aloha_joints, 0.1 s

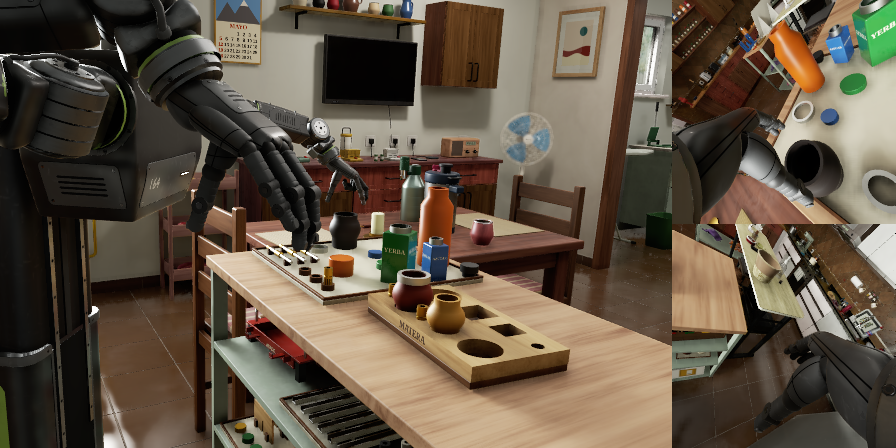R joints 68 113 -52 132 87 -66 37, 360 -420 319, 0 0 -100, 98 -18 0, 81, tips 13 -10 103, 18 89 104, 3 90 105, -11 90 102, -24 88 86. L joints 89 102 -106 62 127 -49 -52, 331 713 145, 0 0 -100, -100 -4 0, 81, tips 13 10 103, 20 -88 105, 5 -89 105, -8 -34 56, -18 -33 50. Torso joints 797. Base. Camera 479 -873 426, -11 97 -21, 99 12 4
[1.562, 1.773, -1.844, 1.085, 2.224, -0.859, -0.916, 1.00, 0.013, 0.010, 0.103, 0.020, -0.088, 0.105, 0.005, -0.089, 0.105, -0.008, -0.034, 0.056, -0.018, -0.033, 0.050, 1.179, 1.969, -0.902, 2.298, 1.521, -1.159, 0.638, 1.00, 0.013, -0.010, 0.103, 0.018, 0.089, 0.104, 0.003, 0.090, 0.105, -0.011, 0.090, 0.102, -0.024, 0.088, 0.086, 0.797, 0.000, 0.000, 0.000]

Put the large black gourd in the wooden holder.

[1.565, 1.759, -1.887, 1.067, 2.267, -0.835, -0.947, 1.00, 0.013, 0.007, 0.104, 0.020, -0.082, 0.106, 0.005, -0.085, 0.105, -0.008, -0.034, 0.055, -0.018, -0.033, 0.050, 1.179, 1.969, -0.902, 2.298, 1.520, -1.159, 0.638, 1.00, 0.013, -0.010, 0.103, 0.018, 0.089, 0.104, 0.003, 0.090, 0.105, -0.011, 0.090, 0.102, -0.024, 0.088, 0.086, 0.797, 0.000, 0.000, 0.000]
